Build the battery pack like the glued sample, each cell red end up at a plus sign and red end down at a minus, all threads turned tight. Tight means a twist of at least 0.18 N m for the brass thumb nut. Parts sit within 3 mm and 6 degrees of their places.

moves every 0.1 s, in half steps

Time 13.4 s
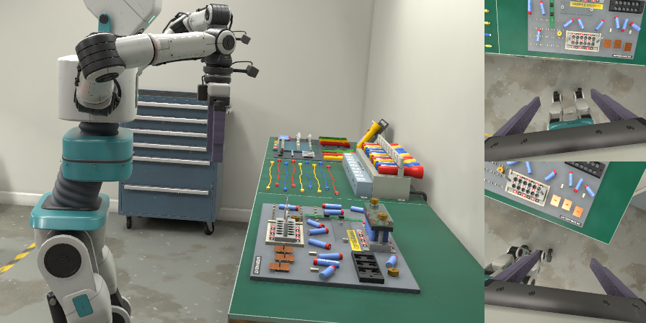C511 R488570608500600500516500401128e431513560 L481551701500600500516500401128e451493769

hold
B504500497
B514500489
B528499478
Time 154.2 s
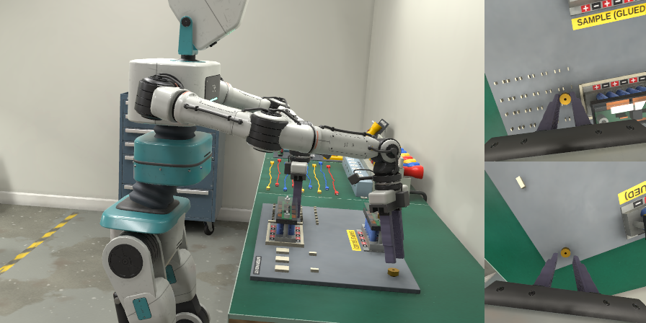C511 R602627604517598487560500580038e518551595 L549631710500600500491500400027e531560783

L498436494500470500500
L491422487500464500500e515466487
L486416475502462500500
L477422460500462502500
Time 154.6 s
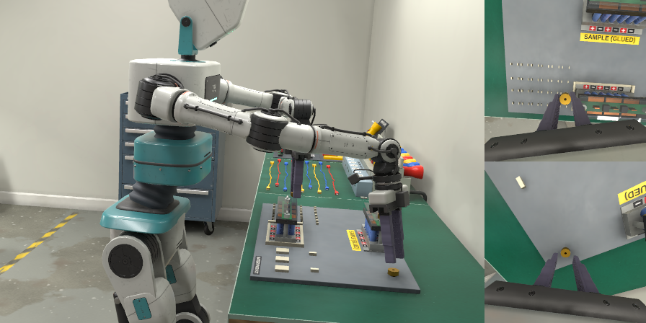C511 R602627604517598487560500580038e518551595 L547616707501600500515500401027e534553781

L470436448500462502500
L470468448500464500500
L475498456500466500500
L484506475500478500500
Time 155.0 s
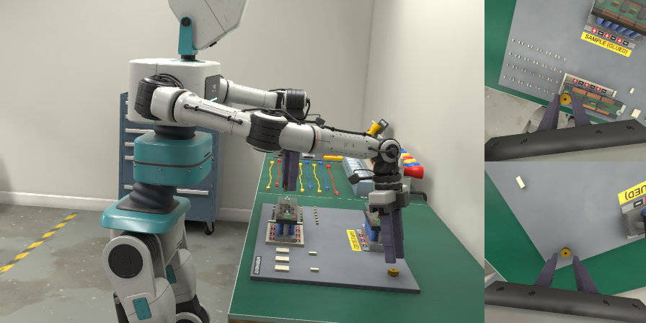C511 R602627604517598487560500580038e518551595 L540608696500600501543500410027e539551770

hold
L500500500498500500500
hold
R500504500
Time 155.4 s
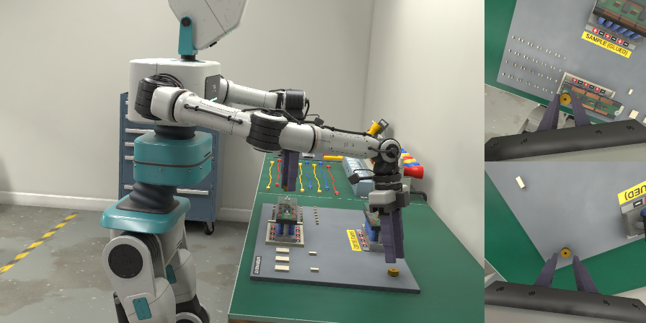C511 R602627604517598487560500580038e518551595 L540608695500600500544500410027e539552770

R498526500
R496546502
R498540502
R500524500
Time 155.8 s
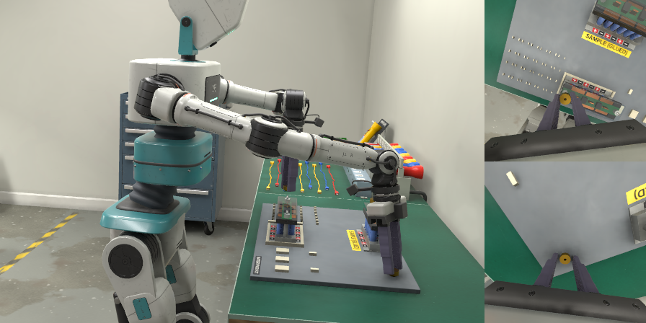C511 R601635605517598487560500580038e518554597 L540608695500600500544500410027e539552770

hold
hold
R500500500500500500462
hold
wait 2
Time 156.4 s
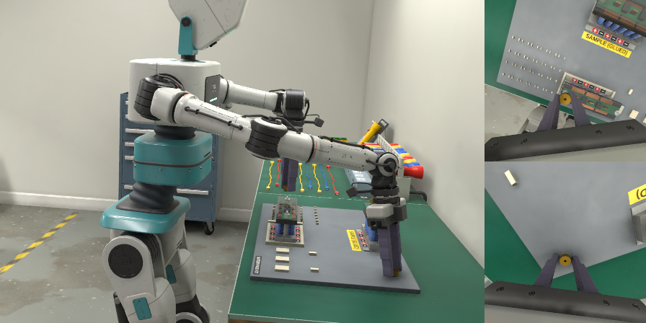C511 R601636605516598487560500580031e518555597 L540608695500600500544500410027e539552770

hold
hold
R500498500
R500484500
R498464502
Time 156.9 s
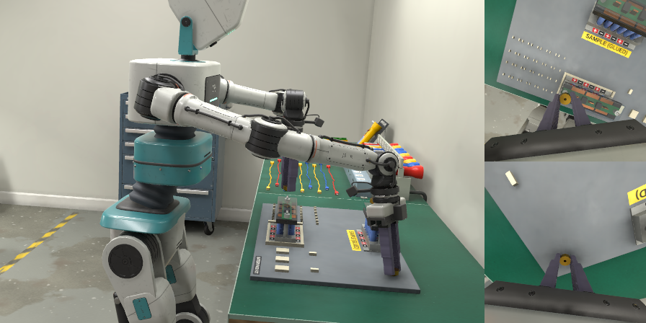C511 R601634605517598487560500580025e518555596 L540609695500600500544500410027e539552770

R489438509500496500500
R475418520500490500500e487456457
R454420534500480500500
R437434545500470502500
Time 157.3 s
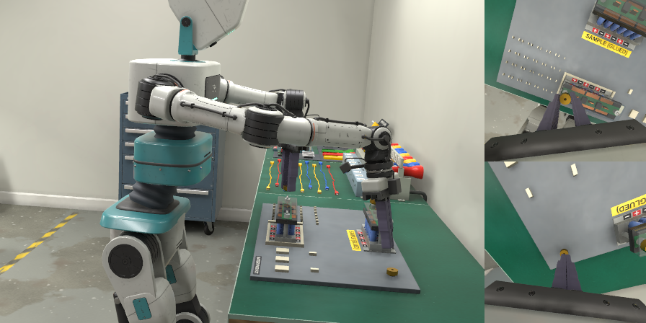C511 R596619609519598488553500585000e515547587 L540608695500600500544500410027e539552770

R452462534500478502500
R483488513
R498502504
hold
